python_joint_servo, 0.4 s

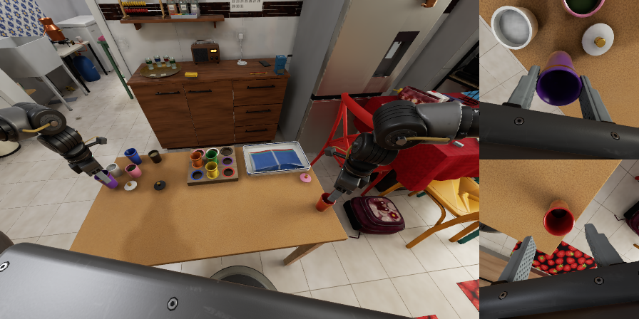R joints 109 38 -122 119 -66 4 -73, 458 -277 138, 0 0 -100, 87 -49 0, 66. L joints 105 75 -124 85 -71 6 70, 414 627 85, 0 0 -100, -50 -87 1, 50. Torso joints 742. Base. Camera 127 13 634, 64 10 -76, 15 -99 0
right.servo_j([1.911, 0.672, -2.125, 2.084, -1.151, 0.074, -1.276])
right.gripper.move(0.066)
left.servo_j([1.838, 1.318, -2.160, 1.489, -1.247, 0.097, 1.219])
left.gripper.move(0.050)
torso.move(0.742)
base.move(0.000, 0.000, 0.000)

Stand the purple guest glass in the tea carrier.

left.servo_j([1.969, 1.335, -2.092, 1.510, -1.447, 0.104, 1.209])
left.gripper.move(0.045)
